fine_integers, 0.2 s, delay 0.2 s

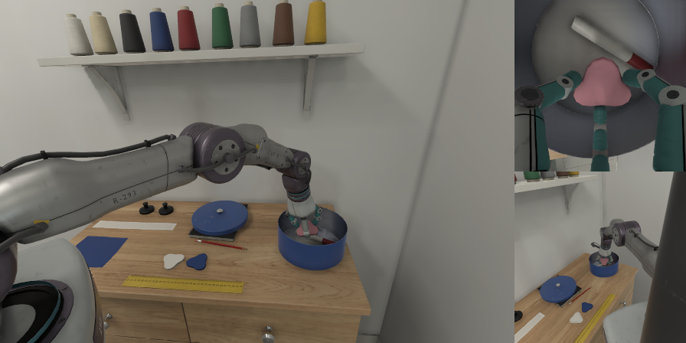R 637 46 78, 30 2 -95, 28 -96 7, 45, tips 0 -27 123, 27 16 123, -25 14 123. Camera 184 -310 494, 57 72 -39, 77 -63 -3
63704,4586,7791,30488,4568,4727,4489,0,-2749,12314,2717,1569,12265,-2474,1429,12274

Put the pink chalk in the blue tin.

63579,4592,3989,30481,4568,4701,3019,0,-2270,12174,2222,1271,12134,-2000,1143,12140
